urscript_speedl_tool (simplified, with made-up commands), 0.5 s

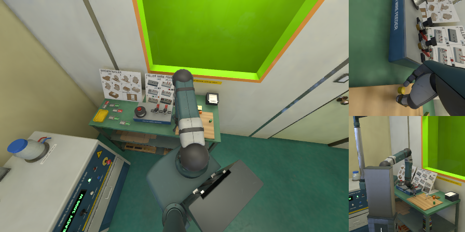R 37 918 567, 37 91 21, -60 5 80, 13, tips 15 27 125, 15 67 125, 6 43 74. Base. Head -35 56. Camera 1797, 0 83 56, 100 0 0

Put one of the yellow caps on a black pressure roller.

speedl(in_tool([0.000, 0.001, 0.003, 0.00, 0.00, 0.00]), a=5)
rq_move(243)
set_thumb([-0.001, 0.014, 0.000])
set_index([0.000, -0.010, 0.000])
set_middle([0.000, 0.000, 0.000])
set_base([0.000, 0.000, 0.000])
set_head([0.00, 0.00])
